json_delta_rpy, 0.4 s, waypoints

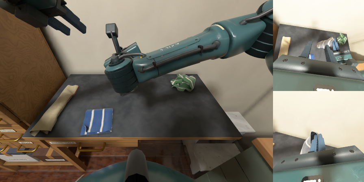R 519 45 1119, 98 7 -16, 14 -88 46, 2. L 453 174 1211, 68 -25 -69, -20 -97 15, 44. Base. Head 0 42. Camera 113 0 1289, 74 0 -67, 0 -100 0

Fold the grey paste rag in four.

{"right": {"position": {"x": 6.0, "y": -15.7, "z": -1.1}, "rotation": {"roll": -11.5, "pitch": 6.5, "yaw": -2.3}, "grip": 0.04}, "left": {"position": {"x": 2.1, "y": 6.9, "z": -9.1}, "rotation": {"roll": -5.7, "pitch": 11.9, "yaw": 7.7}}}
